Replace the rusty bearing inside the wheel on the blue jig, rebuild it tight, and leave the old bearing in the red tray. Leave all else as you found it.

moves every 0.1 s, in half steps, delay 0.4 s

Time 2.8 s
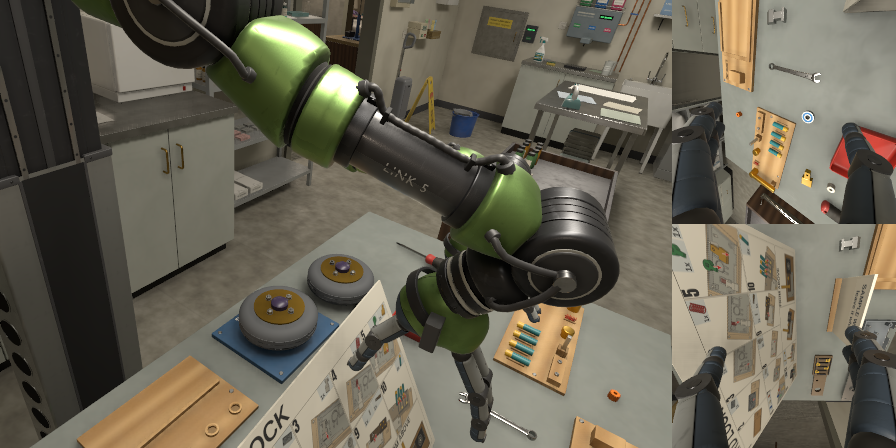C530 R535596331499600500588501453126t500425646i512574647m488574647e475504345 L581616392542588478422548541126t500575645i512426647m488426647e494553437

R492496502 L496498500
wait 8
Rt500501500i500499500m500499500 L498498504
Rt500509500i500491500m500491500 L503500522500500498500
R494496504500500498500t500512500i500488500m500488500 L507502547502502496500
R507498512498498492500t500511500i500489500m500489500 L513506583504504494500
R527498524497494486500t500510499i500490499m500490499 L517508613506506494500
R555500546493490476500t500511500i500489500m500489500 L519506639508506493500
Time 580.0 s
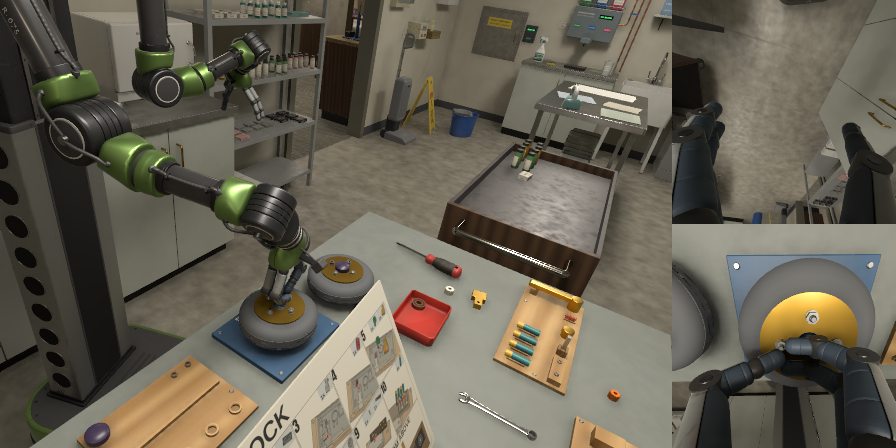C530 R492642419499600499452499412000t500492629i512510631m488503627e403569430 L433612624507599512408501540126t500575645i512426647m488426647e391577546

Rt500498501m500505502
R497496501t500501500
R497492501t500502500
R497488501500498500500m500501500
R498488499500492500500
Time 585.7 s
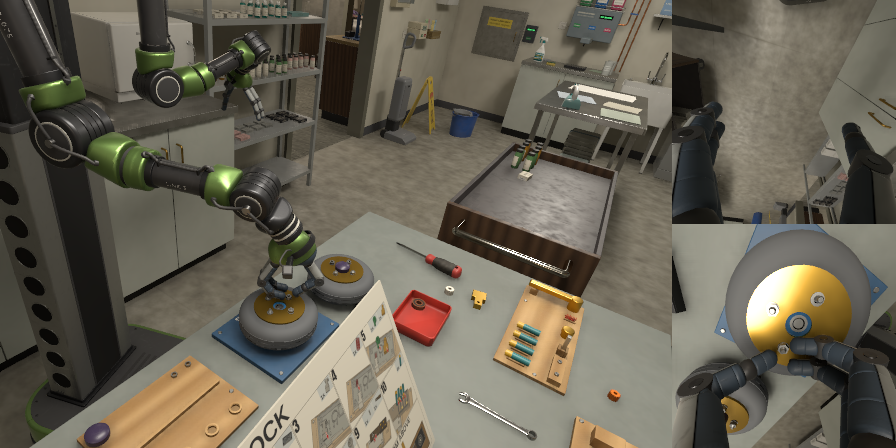C530 R494641420500600500400500494013t500484629i512515630m488512629e392574436 L433612624507599512408501540126t500575645i512426647m488426647e391577546

R498490499i500500501
R498486499i500499501
R498482499i500496500
R498480499i500496500
R498484499i500496500
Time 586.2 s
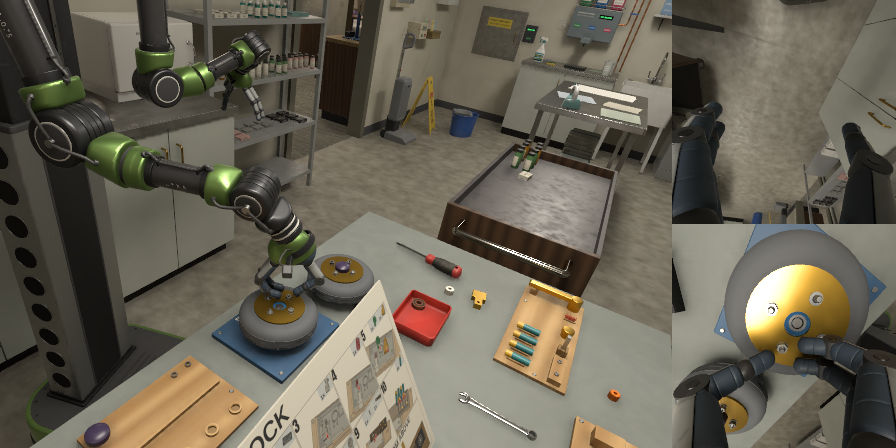C530 R494641420500600500400500494019t500482629i512522630m488516630e392574436 L433612624507599512408501540126t500575645i512426647m488426647e391577546

Ri500498500
hold
hold
hold
hold
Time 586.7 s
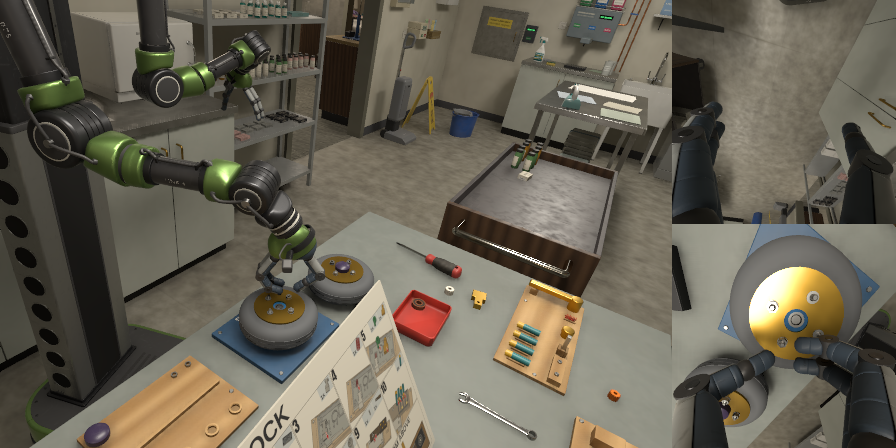C530 R494638420500600500400500494017t500482629i512518631m488516630e392574436 L433612624507599512408501540126t500575645i512426647m488426647e391577546

R496480499500480500500
R491464495500456500500
R480458483500422500500
R467466473500396500500
R457476463499380497500
R452486459498372493500
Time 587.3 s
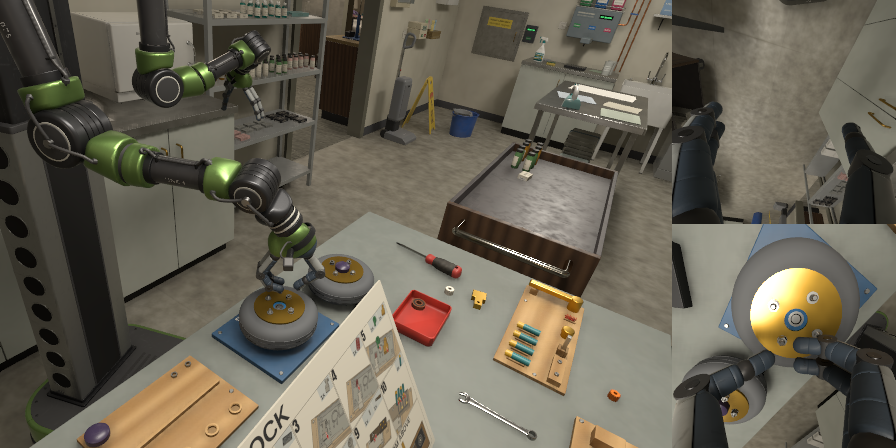C530 R494636420500600500401500489017t500482629i512517631m488516630e392574436 L433612624507599512408501540126t500575645i512426647m488426647e391577546

R450494461493372489500
R450498461488372484500
R448498460480372479500
R448498460473374474500
R445500461461376471500
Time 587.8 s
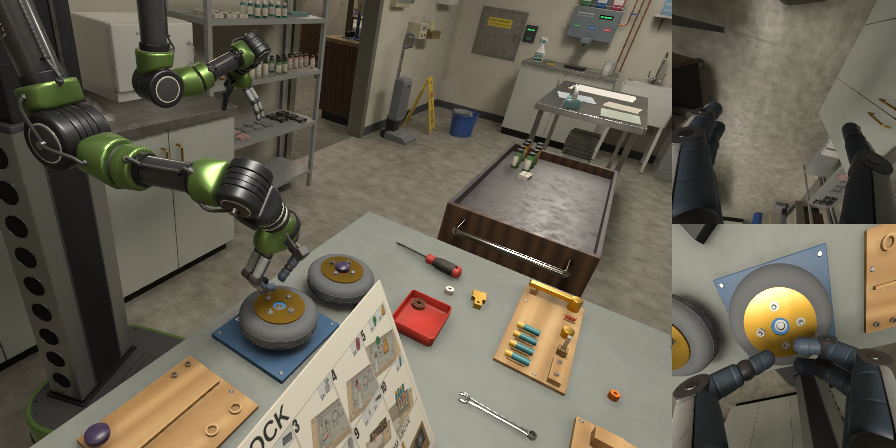C530 R486631414502600499438500422017t500482629i512517631m488516630e393573432 L433612624507599512408501540126t500575645i512426647m488426647e391577546

R445502463451378470500
R443502463443380475500
R445500463438382484500
R449498463437384501500
R452500461438386516500
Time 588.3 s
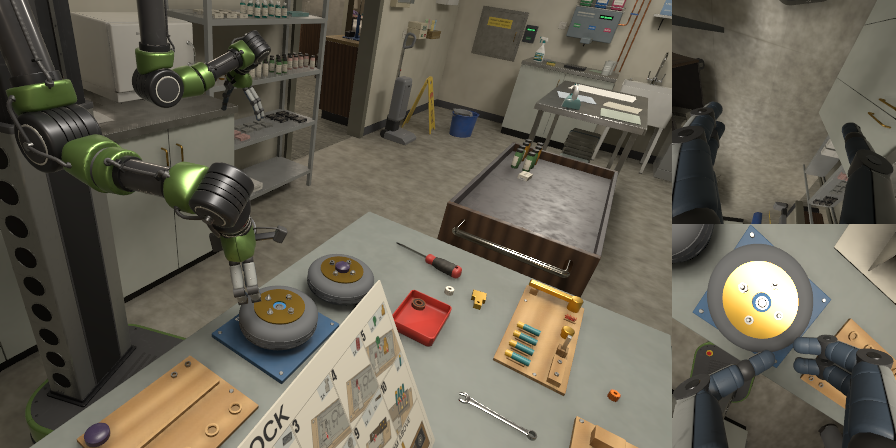C530 R476630405525596491525484404017t500482629i512517631m488516630e390574430 L433612623507599512408501540126t500575645i512426647m488426647e391577546

R452500459442386530500
R452502459449386540500
R455506458463384551500
R460512460474382561500
R467526464484378562500
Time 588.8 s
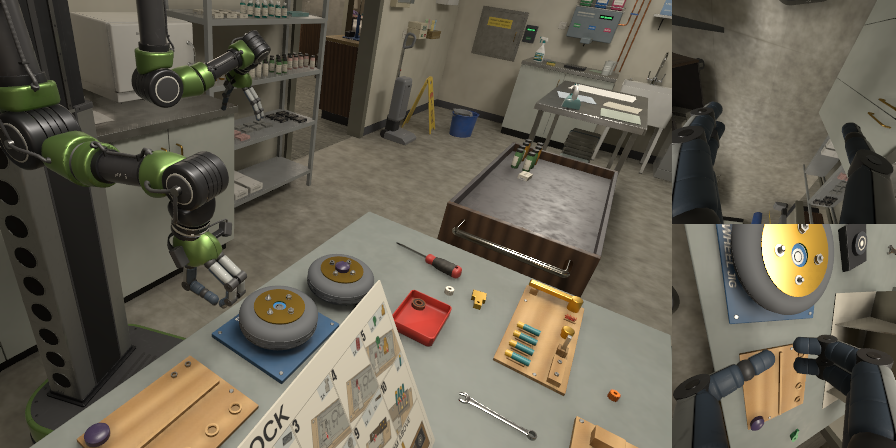C530 R466630397543588482583453470017t500482629i512517631m488516630e378577436 L433612624507599512408501540126t500575645i512426647m488426647e391577546

R473540472492376556500
R481552481498374546500
R489558490499374535500
R493560496501374523500
R496560499501376515500
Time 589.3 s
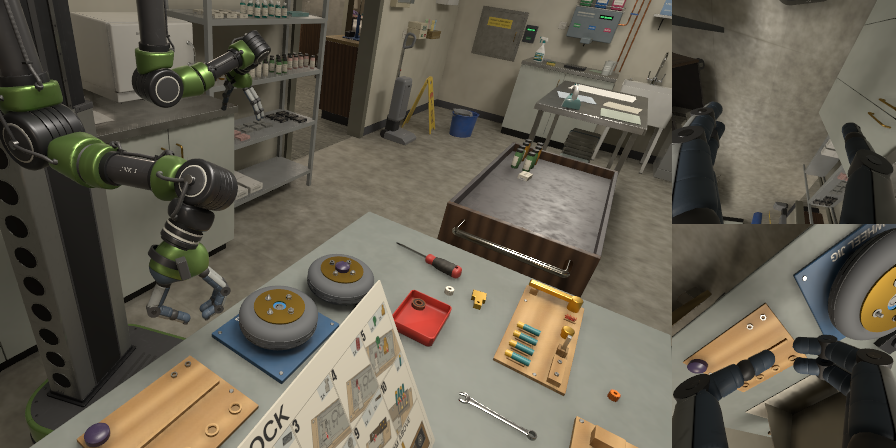C530 R457634389520598490582489556017t500482629i512517631m488516630e379576436 L433612624507599512408501540126t500575645i512426647m488426647e391577547

R498554499501394509500
R497544501501418504500
R500528500500450500500
hold
hold
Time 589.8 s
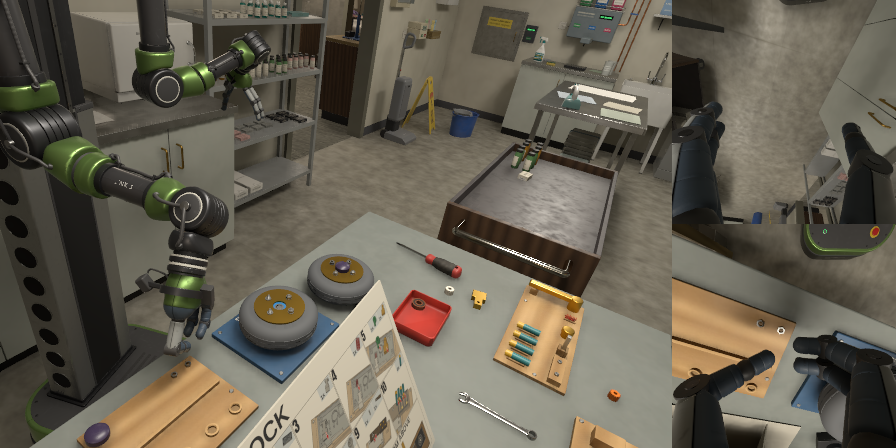C530 R454646387501600500505500600017t500482629i512517631m488516630e377577437 L433612624507599512408501540126t500575645i512426647m488426647e391577546

hold
R497498501
hold
hold
hold
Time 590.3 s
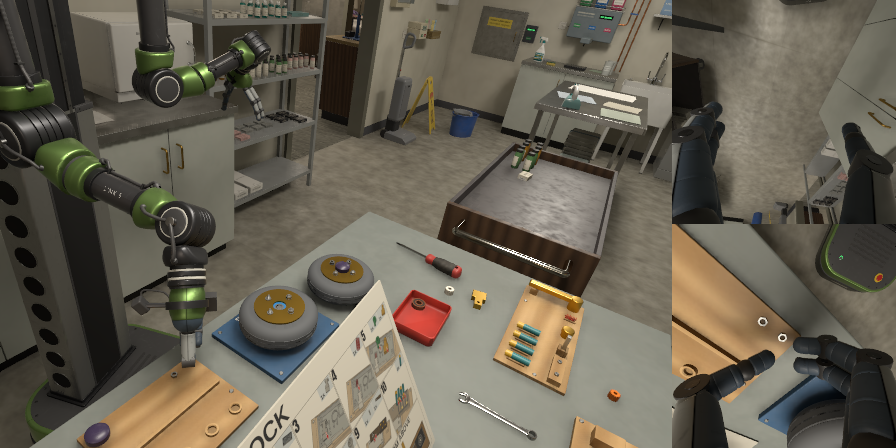C530 R455651387499600500476500597017t500482629i512517631m488516630e374577438 L433612623506599512408501540126t500575645i512426647m488426647e391577547

R499500502
hold
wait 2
R498506499
R497516497
R497526497
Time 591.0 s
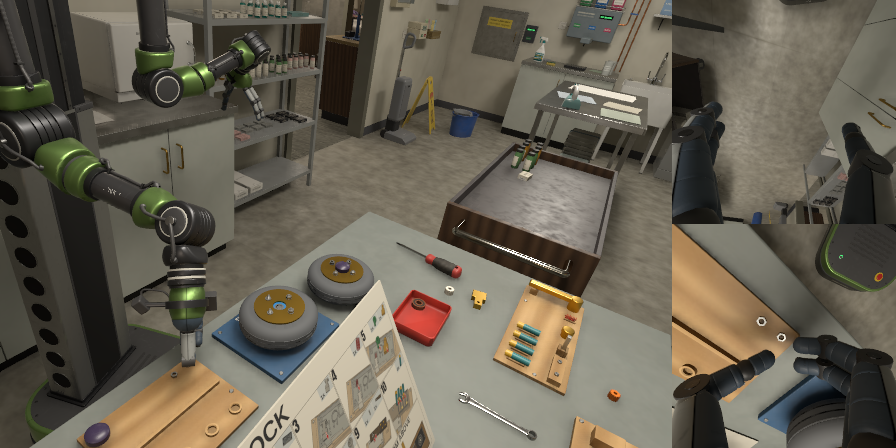C530 R455651387500600500476500597017t500482629i512517631m488516630e373577438 L433612624507599512408501540126t500575645i512426647m488426647e391577546

R497528497
R498526499
R498520499
R498514499
R498508499
R498504499
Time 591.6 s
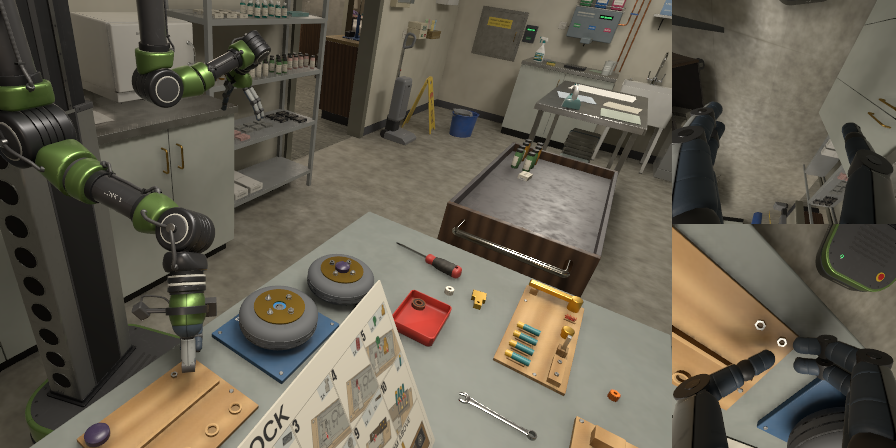C530 R454655387500600500476500597017t500482629i512517631m488516630e374577438 L433612624507599512408501540126t500575645i512426647m488426647e391577546

hold
Rt500499501
R497500501
hold
hold
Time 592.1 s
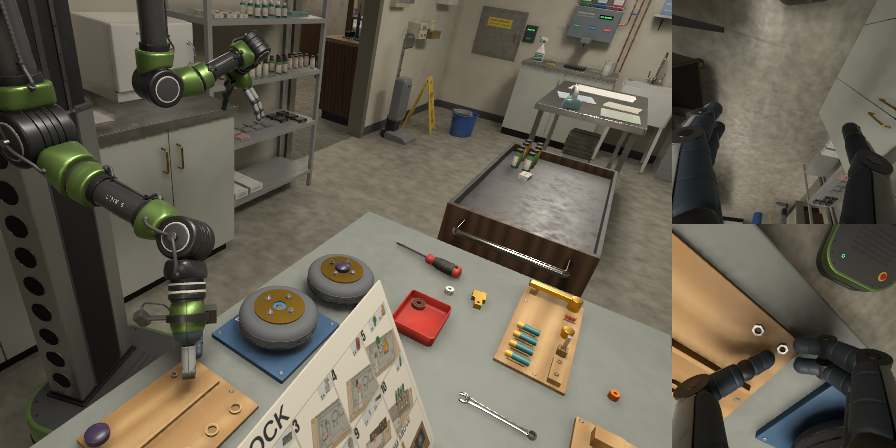C530 R455658387500600500476500597017t500483629i512517631m488516630e375577438 L433612624507599512408501540126t500575645i512426647m488426647e391577546

Rt500505500i500495500m500495500
hold
Rt500505500i500495500
Rt500505500i500495500m500495500
Rt500504501i500495500m500495501
Rt500504501i500495500
Rt500505500i500495500m500495500
Rt500501499i500499499m500499499
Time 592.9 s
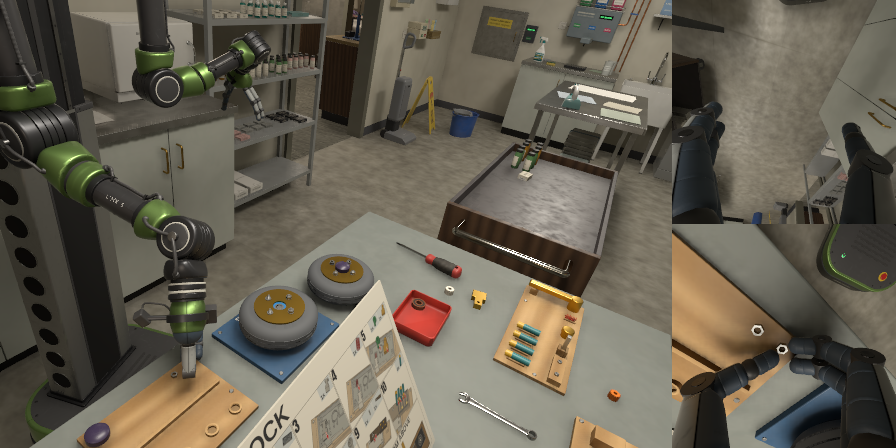C530 R455658387500600500476500597008t500487629i512512631m488512630e375577438 L433612623507599512408501540126t500575645i512426647m488426647e391577547

Rt500502497i500497497m500499498
Rt500502498
R498498499t500503499i500495498m500498499
R498494499
R498490499
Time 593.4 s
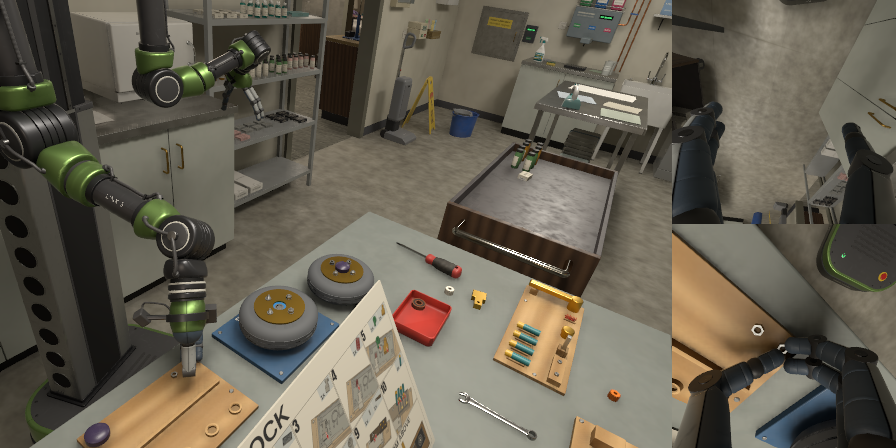C530 R455658387500600500476500597000t500491629i512509632m488506630e375577438 L433612624507599512408501540126t500575645i512426647m488426647e391577546

R498484499i500495497
R498478499
R498470499
R500462500
R500454500
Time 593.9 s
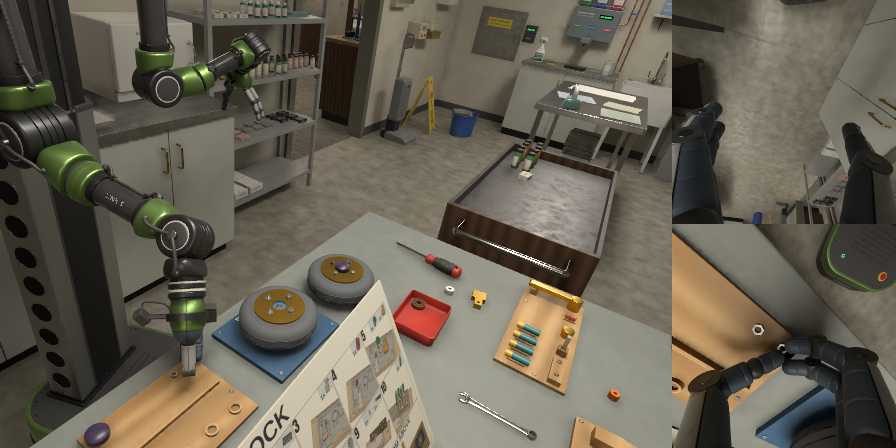C530 R455657387500600500476500597000t500491629i512509632m488505629e375577438 L433612624507599512408501540126t500575645i512426647m488426647e391577547

R498458499
hold
hold
R497498501
hold
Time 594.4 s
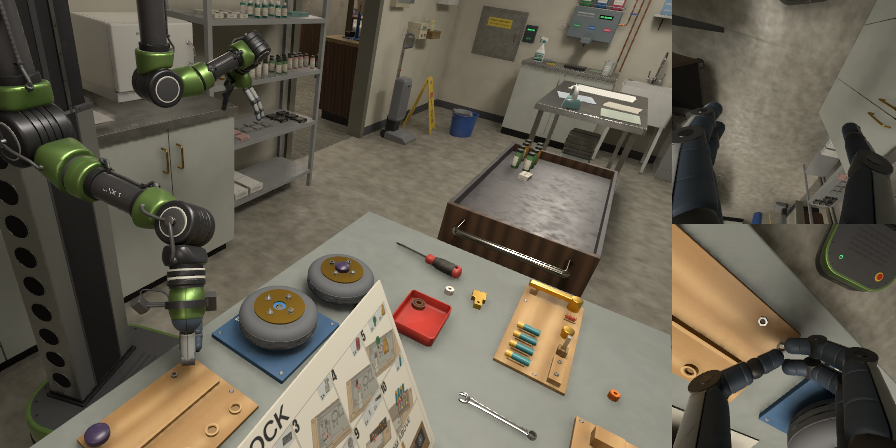C530 R455650387500600500476500597000t500491629i512509631m488504629e373577438 L433612624507599512408501540126t500575645i512426647m488426647e391577546

hold
B496500500
R498498499 B486500500
B476500500
B475500500
B485500500
hold
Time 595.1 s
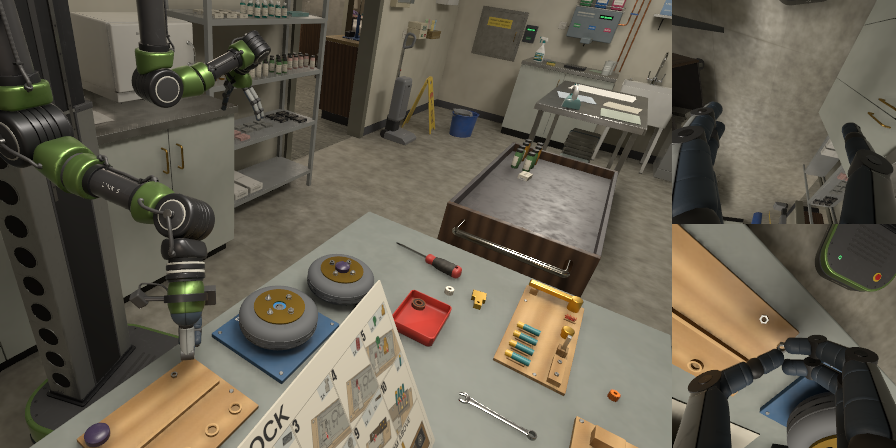C530 R454648387500600500476500597000t500491629i512509631m488504629e372577439 L432612624506599512408501540126t500575645i512426647m488426647e390577547

hold
hold
hold
hold
hold
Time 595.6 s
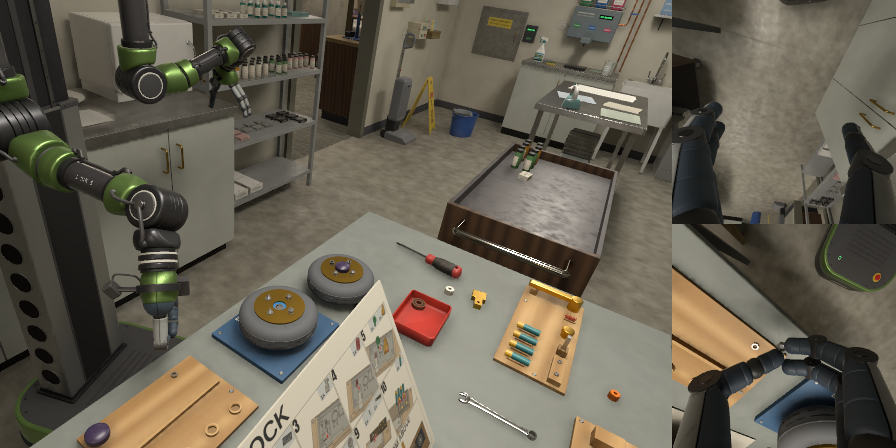C530 R443647389501600500476500597000t500491629i512509631m488504629e364577441 L421611626508599512408502540126t500575645i512426647m488426647e382577549

hold
hold
hold
hold
hold
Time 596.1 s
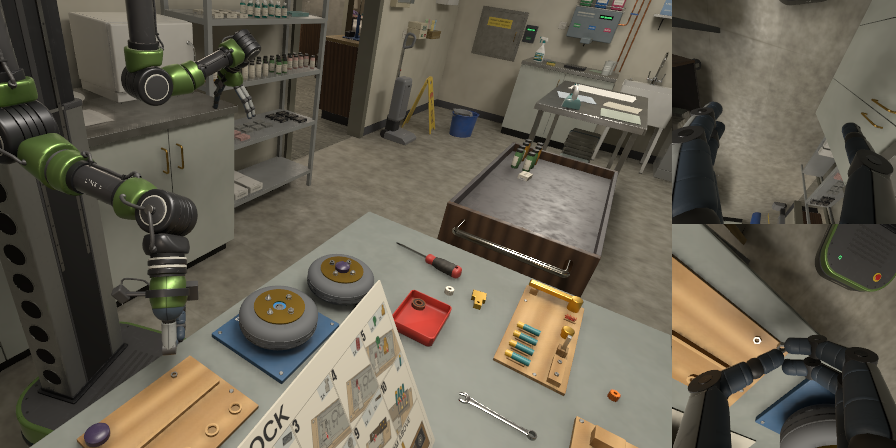C530 R446648389500600500476500597000t500491629i512509631m488504629e364577441 L424612626507599512408501540126t500575645i512426647m488426647e382577548

hold
R496478501500492500500
R499456504500480500500
R514432515500466500500
R536422531500456500500
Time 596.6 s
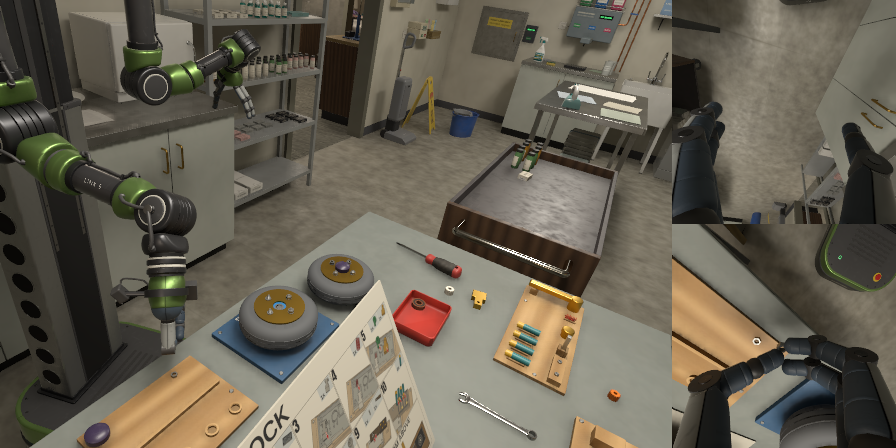C530 R446648389500600500476500597000t500491629i512509631m488504629e364577441 L425612625506599512408501540126t500575645i512426647m488426647e382577549

R570438558500450500500
R596464579500446500500
R612486595500446500500
R617496601501446498500
R608500594503446499500
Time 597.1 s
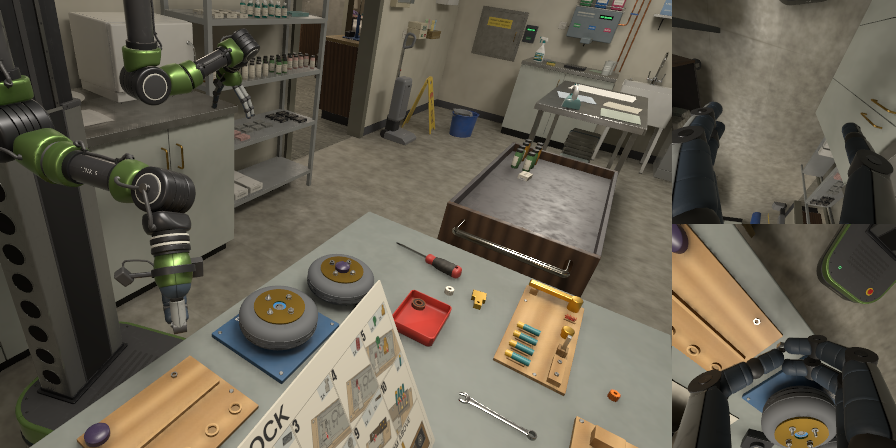C530 R450637392500600500457500590000t500491629i512509631m488504629e363577441 L424612626507599512408501540126t500575645i512426647m488426647e382577549

R593500583503446499500
R570500563503446499500
R550500546501448498500
R534500530501456498500
R523498520501466498500
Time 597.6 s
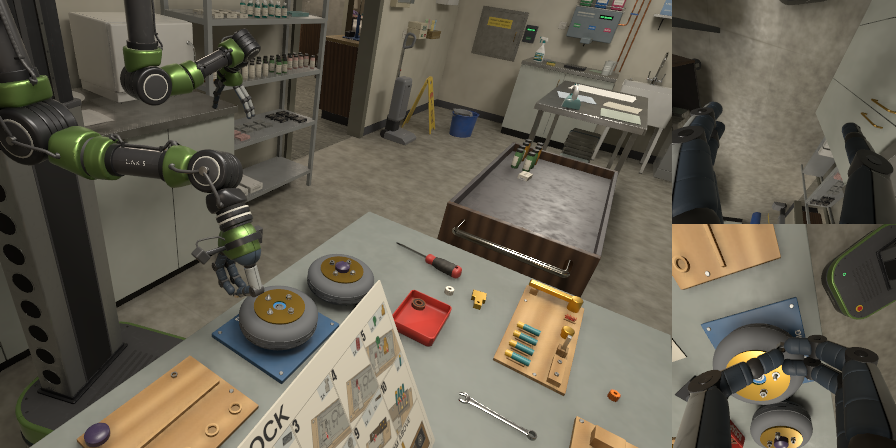C530 R473634412499600500425500566000t500491629i512509631m488504629e374576440 L424612626506599512408501540126t500575645i512426647m488426647e382577549

R511498510501478498500
hold
hold
hold
hold
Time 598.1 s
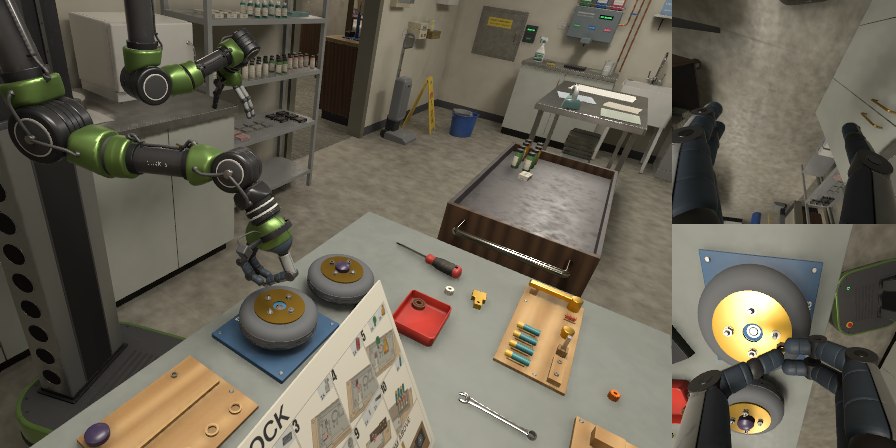C530 R483634420500600500407500538000t500491629i512509631m488504629e381574440 L424612626507599512408501540126t500575645i512426647m488426647e382577549

hold
R501506496
R505514491
R506520489
R505520491502500501500
R502516494
R501512498
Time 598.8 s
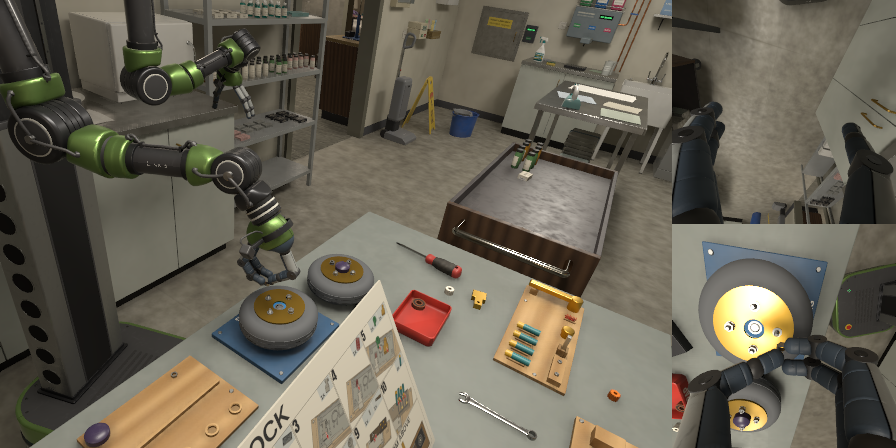C530 R484635420500600500406500535000t500491629i512509631m488504629e382574440 L424612626507599512408501540126t500575645i512426647m488426647e382577549

R498508499
R498506499
R498504499
hold
R498502499
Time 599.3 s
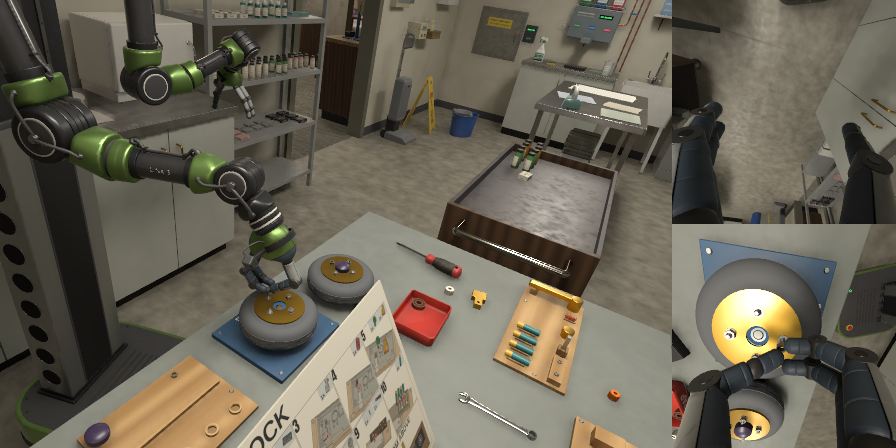C530 R485639419500600500406500535000t500491629i512509631m488504629e384574439 L424612626507599512408501540126t500575645i512426647m488426647e382577549

hold
hold
R496500499
R496502499
R498504499
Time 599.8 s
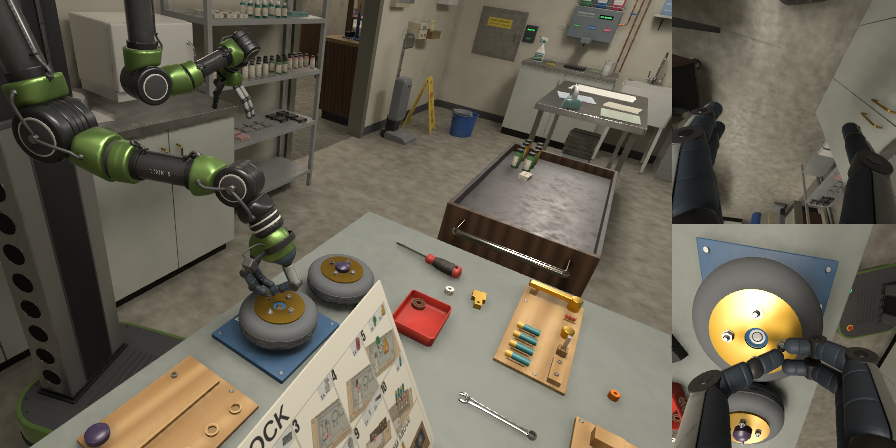C530 R485640419500600500406500535000t500491629i512509631m488504629e384574439 L424612626507599512408501540126t500575645i512426647m488426647e382577549

hold
hold
hold
R499502497500540500500t500504498
R499504497500580500500t500506496i500494497m500498499
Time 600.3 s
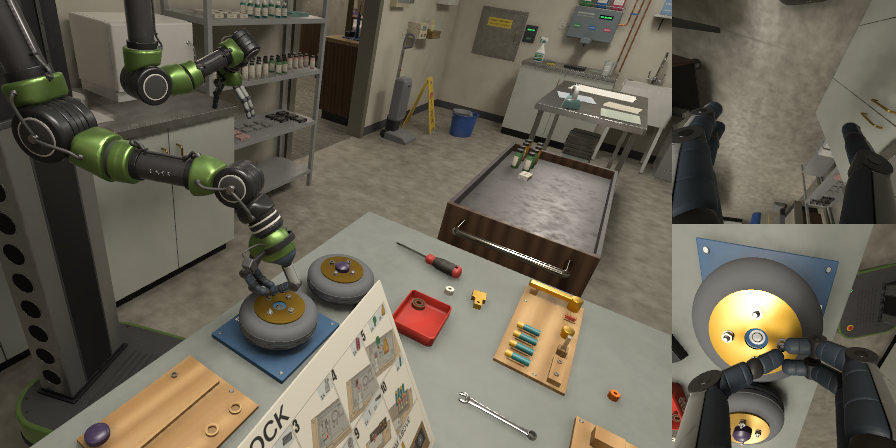C530 R485640419500600500406500535000t500491629i512509631m488504629e384574439 L424612626507599512408501540126t500575645i512426647m488426647e382577549

R501504496500616500500
R504502495500632500500
R504502493498640499500i500493497
R502502492497644501500
R501502492497646501500
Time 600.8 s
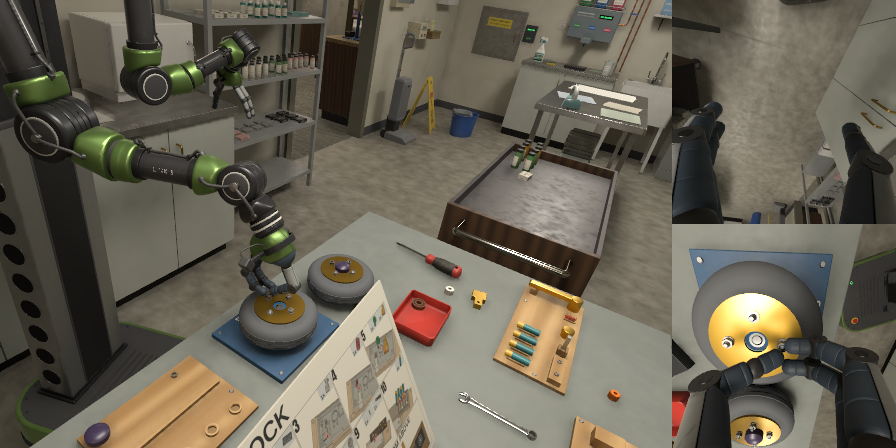C530 R485640419500600501414499552000t500492629i512509631m488504629e385573439 L424612626507599512408501540126t500575645i512426647m488426647e382577549

R499502491499646502500
R497502491500646500500
R495502490500646500500
R492502491499646502500
R492502493499646502500
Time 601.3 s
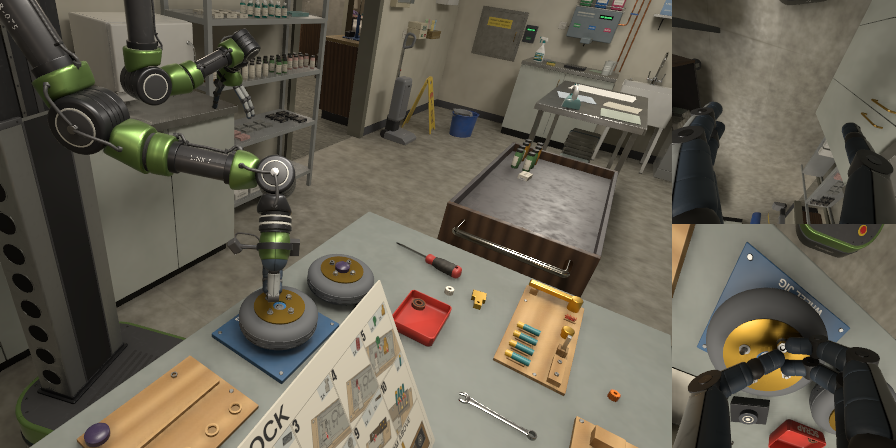C530 R486640418501600501497499600000t500492628i512510631m488503628e401567440 L424612626507599512408501540126t500575645i512426647m488426647e382577549

R489502494501646503500
R489502496502646501500t500505498i500492496
R488502498502646501500
R487502500504646501500
R489502503504646501500
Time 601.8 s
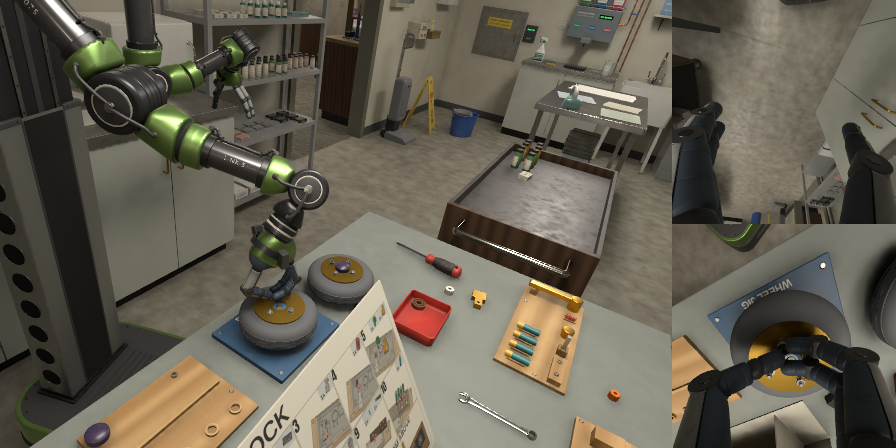C530 R486640416502600500586498551000t500492628i512510631m488503628e420554435 L424612626507599512408501540126t500575645i512426647m488426647e382577548

R489502503504646501500
R491502503504646501500
R492502506504646501500
R494502506502646501500
R496502507502646501500
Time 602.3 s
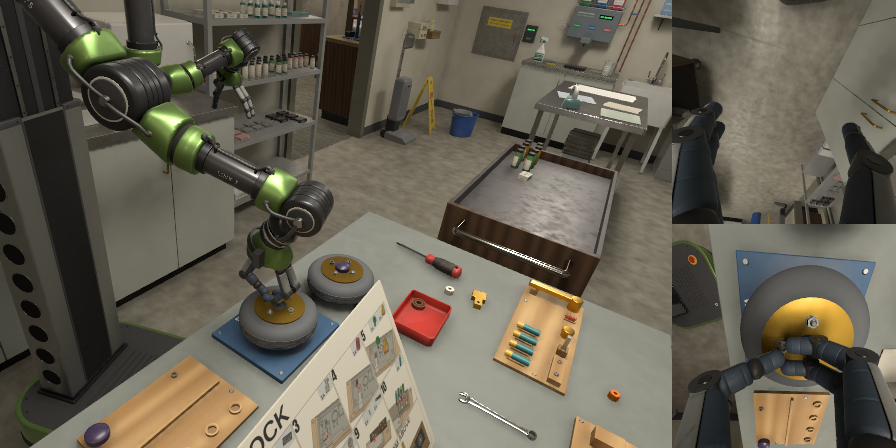C530 R484640416502600499586498449000t500492628i512510631m488503628e421551427 L424612626507599512408501540126t500575645i512426647m488426647e382577549

R498502508503646499500
R498502506503646499500
R500502506501646498500
R503502505501646498500
R503502505501642498500
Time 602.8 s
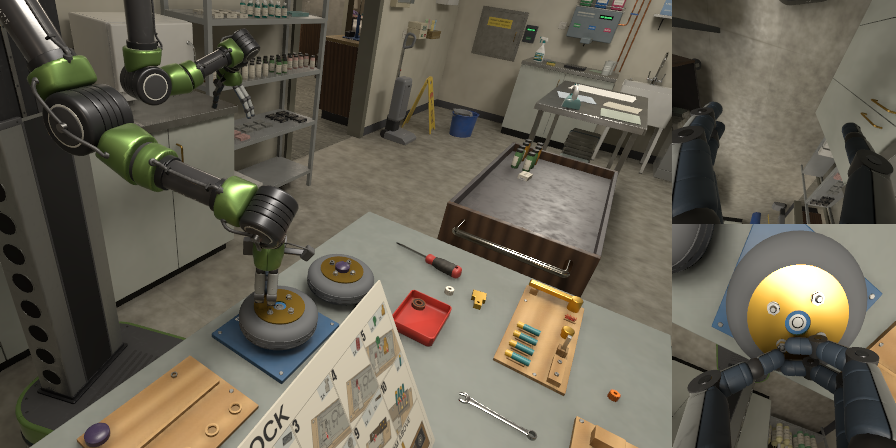C530 R483640417499600499497499400000t500492629i512510631m488503628e404564428 L424612626507599512408501540126t500575645i512426647m488426647e382577549

R503502503501634496500
R503502503499614496500
R502502501499574496500
hold
hold
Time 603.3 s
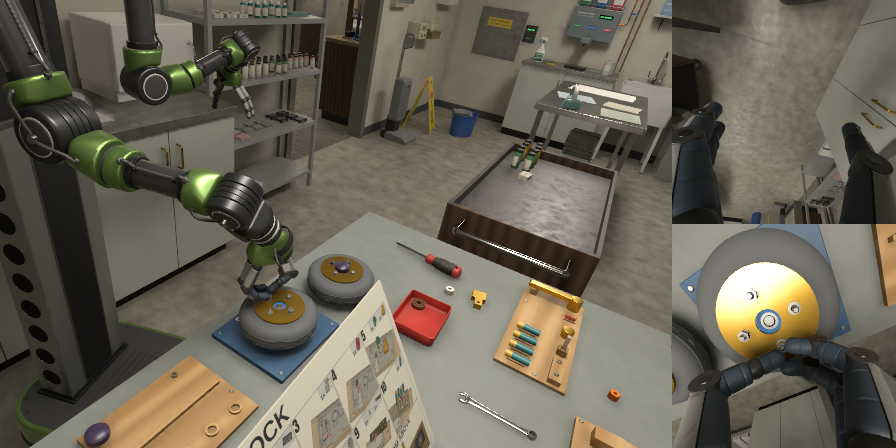C530 R484641418498600500411498454000t500492629i512510631m488503628e387573435 L424612626507599512408501540126t500575645i512426647m488426647e382577549

R498502499500504500500t500504498i500492495
hold
hold
R496500499500496500500
R496500499500486500500t500502499i500496498
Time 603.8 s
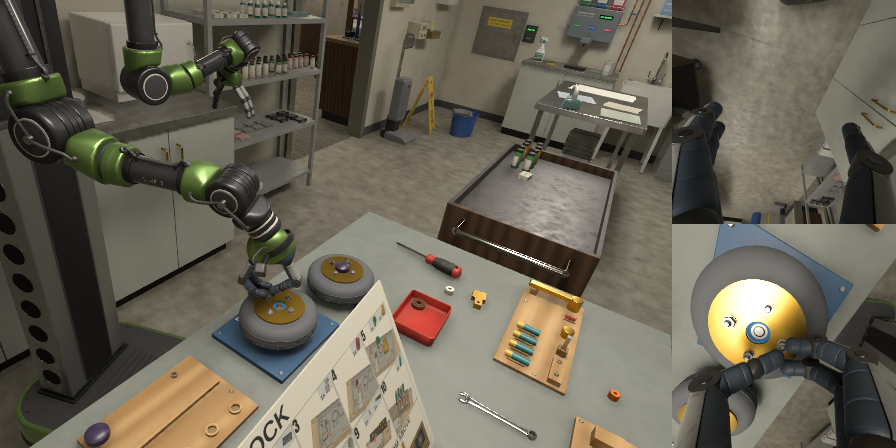C530 R485641419500600500400500504000t500492629i512510631m488503628e383574438 L424612626507599512408501540126t500575645i512426647m488426647e382577549

R494498498499452502500t500499500i500501500m500501500
R492498498499418502500t500498500i500502500m500502500
R493496496500386500500t500497500i500504500m500504500
R494496494501368498500t500495500i500505500m500505500
R496494492503356499500t500491500i500507500m500510501
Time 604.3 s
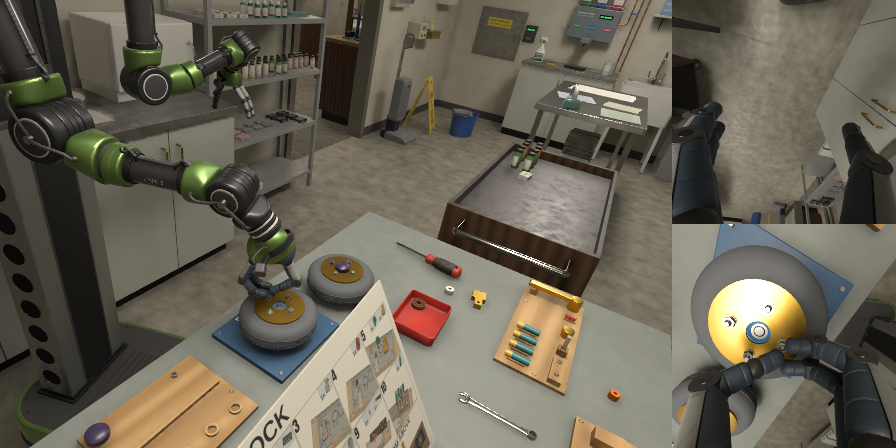C530 R484641419500600500400500502000t500492629i512510631m488503628e383574438 L424612626507599512408501540126t500575645i512426647m488426647e382577549

R498494493503352499500t500493501i500505500m500510502
R498496493503352499500i500503500
R501496492502352501500
R501498492500352500500
R502496492500352500500m500501500
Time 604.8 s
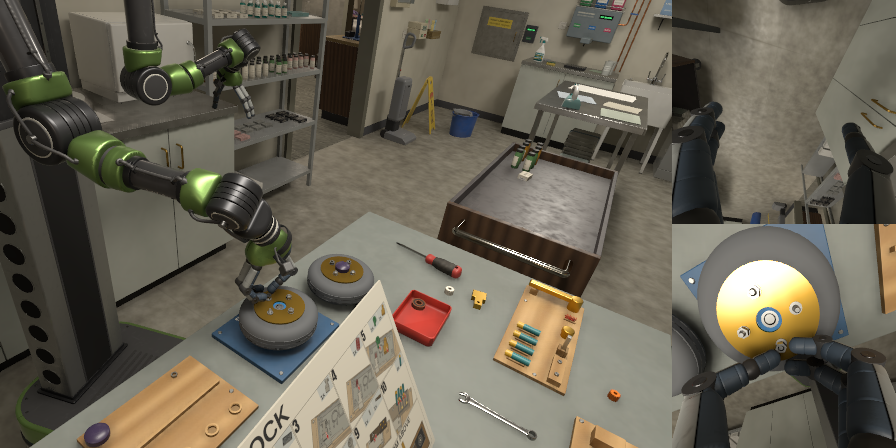C530 R483640418499600499428499431008t500486629i512514631m488508629e390571433 L424612626507599512408501540126t500575645i512426647m488426647e382577549

R501498496499352502500
R503496497499352502500
R503496499499352502500
R503496499499352502500
R504496501499352502500
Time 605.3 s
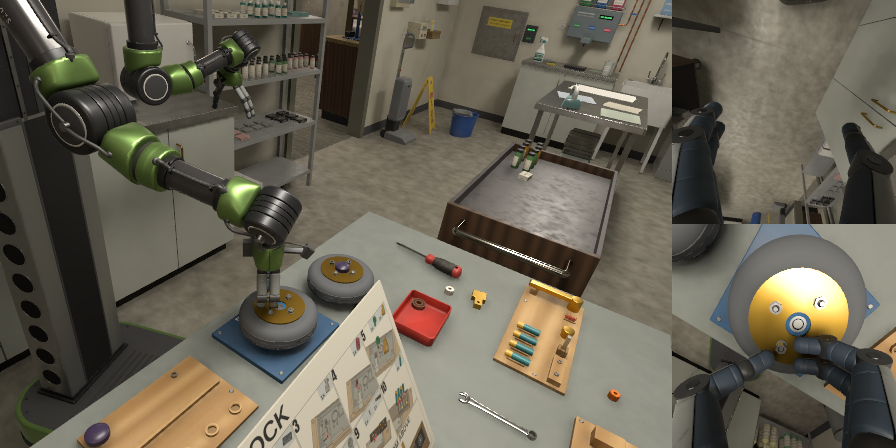C530 R483640416501600499528499404017t500482630i512517631m488516630e409561426 L424612626507599512408501540126t500575645i512426647m488426647e382577548

R504496501499352502500
R503498503499352502500
R503498505499354502500
R502498507498354499500
R500498506498352499500
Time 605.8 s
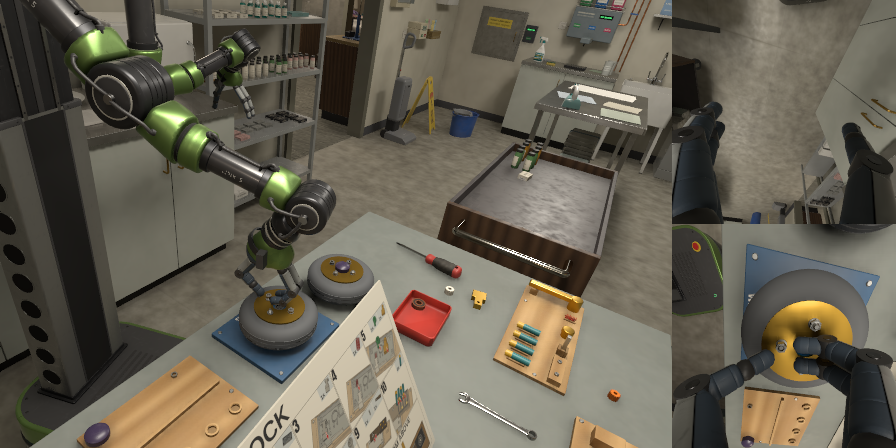C530 R485640415501600500598499481018t500482630i512517631m488516630e424549429 L424612626507599512408501540126t500575645i512426647m488426647e382577548

R498500506498352499500
R496500505498352499500
R494502506498352499500
R492504506498352499500
R494504504499384497500
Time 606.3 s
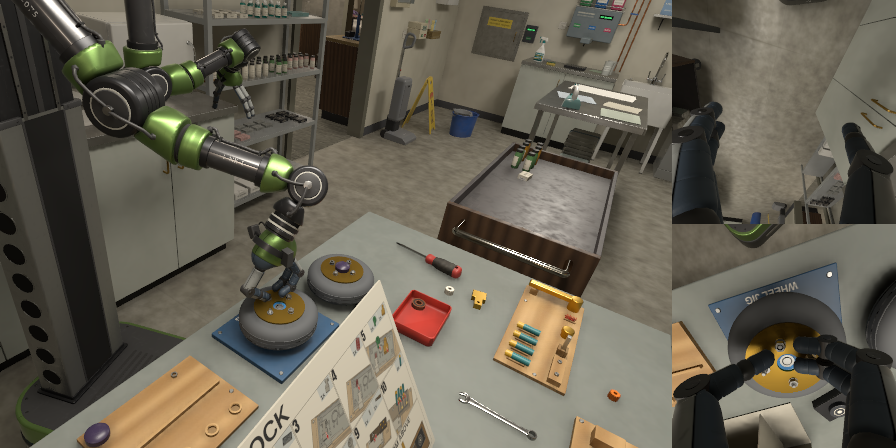C530 R486640417501600501562499578018t500482630i512517631m488516630e414559438 L424612626507599512408501540126t500575645i512426647m488426647e382577548

R496502501499430497500
hold
hold
hold
hold
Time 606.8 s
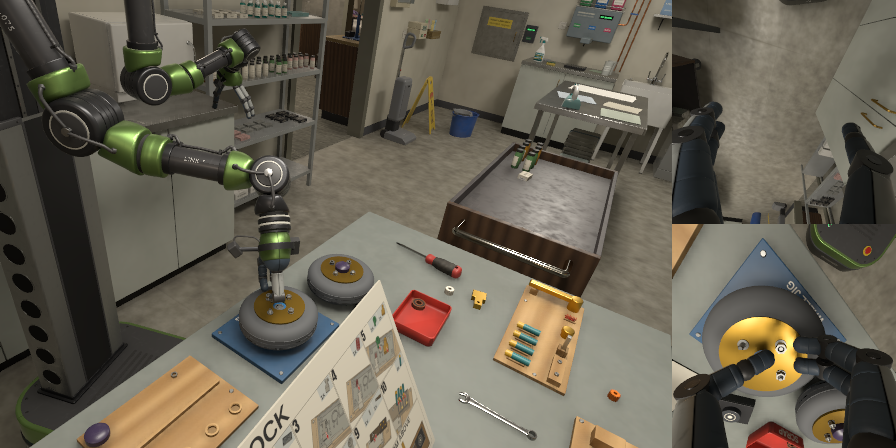C530 R486641418499600500462499593018t500482630i512517631m488516630e394570441 L424612626507599512408501540126t500575645i512426647m488426647e382577548

Rt500505500i500494500m500496501
hold
Rt500505500m500495500
Rt500505500i500494500m500495500
Rt500505500i500494500m500495500
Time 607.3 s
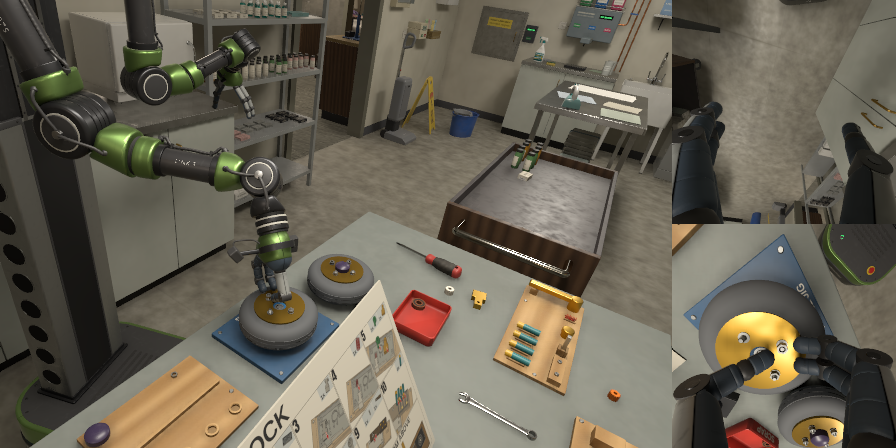C530 R486641418500600500451500587018t500482630i512517631m488516630e392571441 L424612626506599512408501540126t500575645i512426647m488426647e382577549

Rt500505500i500494499m500495500
Rt500500499i500499499m500495500
R498500499t500502499i500497498m500499499
Rt500504497i500495497m500499498
Ri500496498
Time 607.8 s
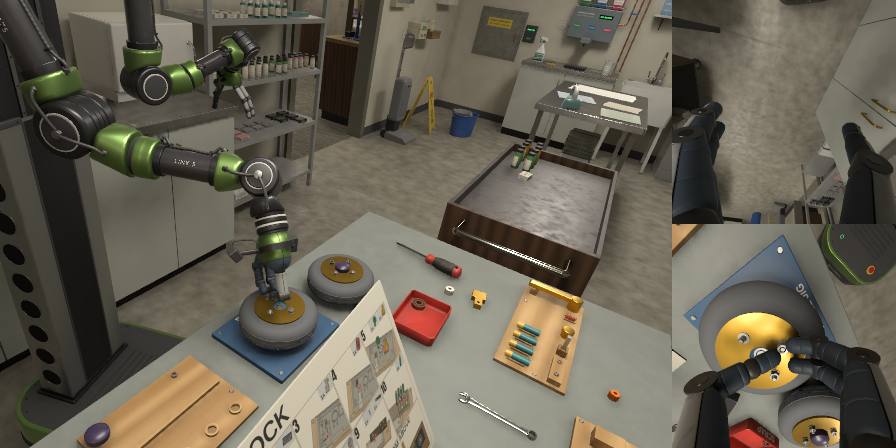C530 R486641418500600500451500587004t500489630i512510632m488510631e392571441 L424612626507599512408501540126t500575645i512426647m488426647e382577548

R498500499500512500500
R499502497500554500500i500495498
R499502496500600500500t500503499i500495497m500499500
R501502492500632500500t500504498i500494497
R499502489500646500500
